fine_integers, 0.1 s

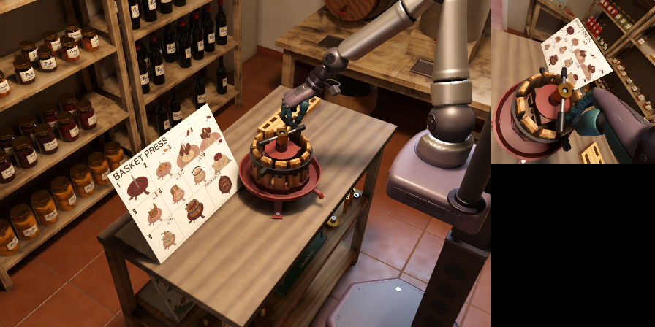R 490 75 219, 0 1 -100, 69 72 1, 0, tips 14 44 124, 24 51 126, 6 54 125, -10 40 62, -21 39 56. Base. Camera -136 1162 1119, 46 -61 -65, -80 -60 0
49049,7484,21857,-11686,-29156,-104,0,1405,4366,12409,2389,5070,12570,650,5372,12497,-966,4011,6244,-2095,3905,5627,0,0,0

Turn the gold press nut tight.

47484,7718,21714,-11659,-29109,-29,0,1705,5966,11809,2189,4270,12270,550,4672,12198,-966,4111,6044,-2092,4001,5526,3,-1,0
